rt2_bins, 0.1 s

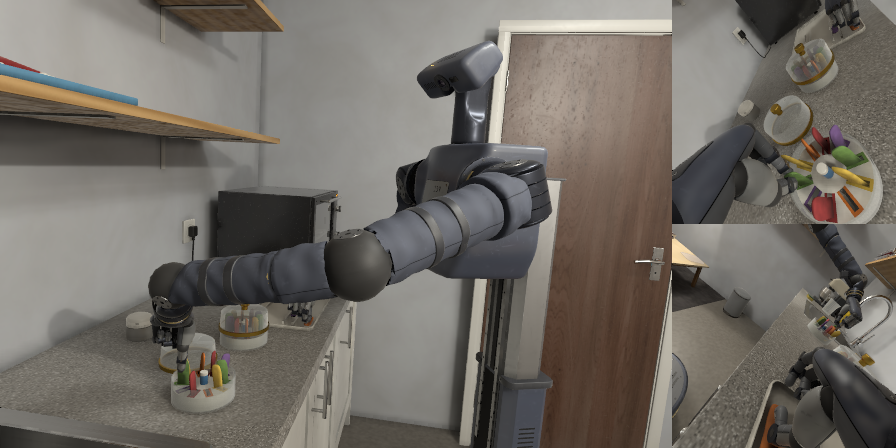R 351 -282 12, 8 26 -96, 27 92 27, 15, tips 17 26 106, 17 68 108, 6 43 74, -10 40 66, -22 39 59. L 630 70 76, 4 -9 -100, -15 98 -9, 0, tips 16 -36 125, 17 -51 126, 7 -44 65, -10 -42 58, -22 -41 53. Base. Camera 491 897 463, -17 -98 -13, -98 17 5

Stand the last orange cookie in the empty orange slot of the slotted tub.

0 124 117 128 128 128 128 213 128 128 128 128 128 128 128 128 128 128 128 128 128 128 128 128 128 128 128 128 128 255 128 129 128 128 127 128 128 128 128 128 128 128 128 128 128 128 128 128
